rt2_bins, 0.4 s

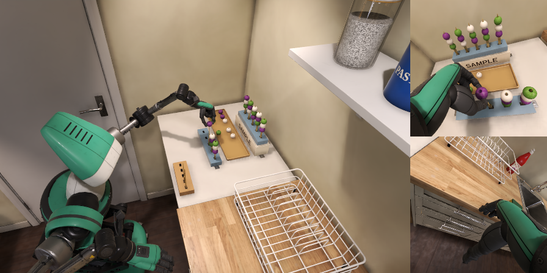R 401 -356 93, 0 0 -100, 100 0 0, 96, tips 15 -12 123, 21 106 124, 4 106 125, -13 107 122, -28 104 102. L 657 303 148, 15 -30 -94, -90 -43 0, 13, tips 15 -25 124, 15 -64 126, 7 -43 65, -10 -41 58, -22 -41 53. Base. Camera 541 -723 988, 7 74 -67, 100 -9 0

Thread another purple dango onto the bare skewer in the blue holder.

0 128 128 128 128 128 128 0 128 128 128 128 128 128 128 128 128 128 128 128 128 128 128 128 128 102 128 128 128 254 128 128 128 128 128 128 128 128 128 128 128 128 128 128 128 128 128 128
